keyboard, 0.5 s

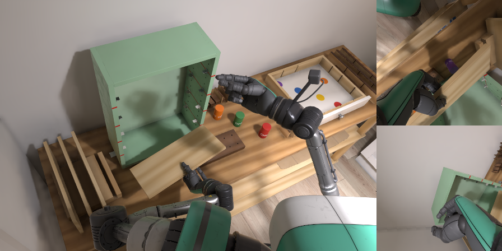R 137 529 513, -98 -21 4, -6 45 89, 9, tips 16 29 125, 15 64 125, 6 43 74, -10 40 66, -22 39 59. L 81 951 488, -51 7 86, -2 -100 6, 7, tips 16 -34 124, 22 -57 126, 4 -55 125, -12 -52 122, -27 -53 109. Base. Camera 1126, 8 81 57, 99 -10 0

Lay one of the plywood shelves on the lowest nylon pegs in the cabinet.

L> a10 f2 w25 e3 j6 x7
